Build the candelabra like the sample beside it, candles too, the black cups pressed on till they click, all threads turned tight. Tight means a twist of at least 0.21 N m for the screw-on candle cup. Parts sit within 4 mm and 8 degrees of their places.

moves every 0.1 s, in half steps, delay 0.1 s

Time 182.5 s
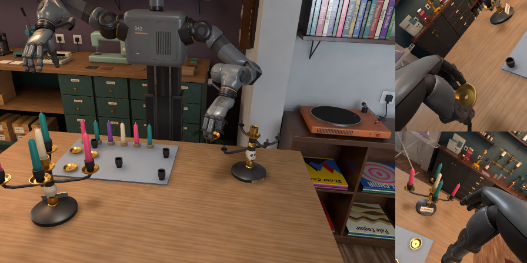C526 R368574526512598484483486402096t517487622i529606623m506607625r482607621e333520642 L527620498499600499546501589045t516488623i526426625m506426625r487458558e566591602

L605472484501492498500
L608472483501492498500
L608474483501492498500
L607478485500492500500
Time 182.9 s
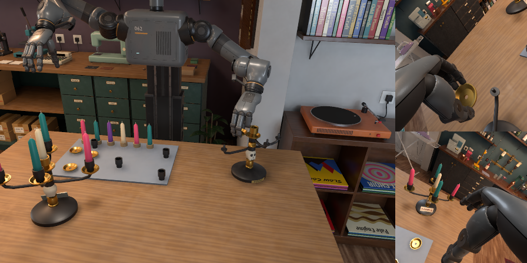C526 R368574526512598484483486402096t517487622i529606623m506607625r482607621e333520642 L548615495500600500541500591045t516488623i526426625m506426625r487458558e569587603

L605482486500492500500
R500500500 L596488487501494498500
L582496489501496498500
L555510494500496500500
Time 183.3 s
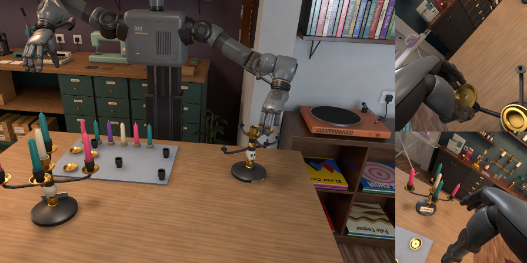C526 R368574526512598484483486402096t517487622i529606623m506607625r482607621e333520642 L569612492500600500536500593045t516488623i526426625m506426625r487458558e571582600

L530520500
L512516502
hold
hold
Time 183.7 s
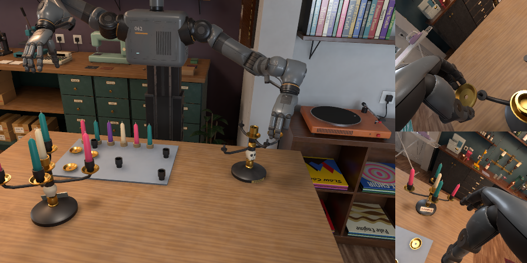C526 R368574526512598484483486402096t517487622i529606623m506607625r482607621e333520642 L575615492500600500535500594045t516488623i526426625m506426625r487458558e571582600

hold
hold
hold
L496500501
L490500503
